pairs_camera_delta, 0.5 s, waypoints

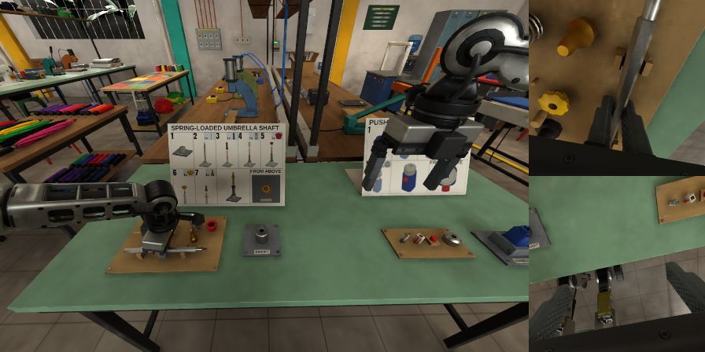R 254 13 346, 0 80 59, 100 -1 1, 110. L -282 211 521, -26 78 56, 2 59 -81, 13. Base. Camera 505, 0 -80 -59

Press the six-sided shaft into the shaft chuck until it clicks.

R: position x=+0 y=+0 z=+0 rotation rx=+0.1 ry=+0.0 rz=+0.0 | L: position x=+16 y=-44 z=-29 rotation rx=+0.2 ry=+3.4 rz=-4.5 grip=-12
